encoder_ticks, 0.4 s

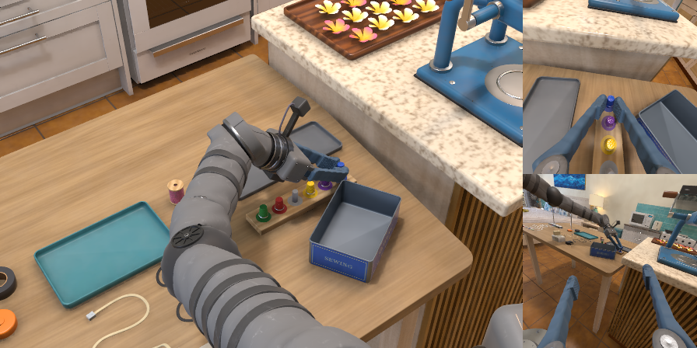R joints -25 34 21 124 -90 69 -106, 401 -249 146, 53 83 -18, 82 -45 34, 124. L joints 63 27 -71 45 -76 62 -92, 740 137 41, 30 -74 -60, -93 -38 1, 14. Camera -195 350 935, 72 -6 -69, -10 -99 -2
1761,2434,2291,3456,1021,2834,840,124,2769,2357,1244,2560,1187,2750,1003,14

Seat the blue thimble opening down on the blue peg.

1761,2434,2291,3456,1021,2834,840,124,2763,2350,1247,2546,1190,2749,990,10
